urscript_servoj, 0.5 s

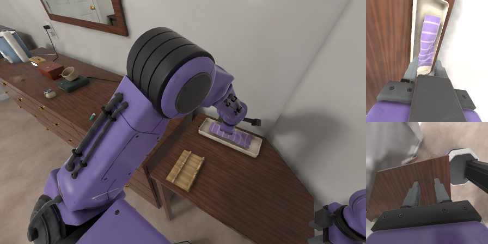R joints 119 62 54 127 -59 -89 -5, 401 -225 91, 0 0 -100, -100 -3 0, 38. L joints 144 -16 7 98 -3 -17 121, 615 137 133, 50 3 -86, 86 6 50, 43. Torso joints 708. Base. Camera 117 47 630, 58 41 -71, 57 -82 0
servoj([2.0774, 1.0810, 0.9431, 2.2222, -1.0365, -1.5456, -0.0940]) # right
rq_move(152) # right
servoj([2.5064, -0.2755, 0.1186, 1.7109, -0.0441, -0.3030, 2.1203]) # left
rq_move(138) # left
set_torso([0.708])
set_base([0.000, 0.000, 0.0000])

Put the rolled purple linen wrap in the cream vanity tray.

servoj([2.0783, 1.0822, 0.9432, 2.2235, -1.0372, -1.5458, -0.0932]) # right
servoj([2.6449, -0.2614, 0.1609, 1.8112, -0.0194, -0.3512, 2.1256]) # left
set_base([0.000, 0.000, -0.0003])
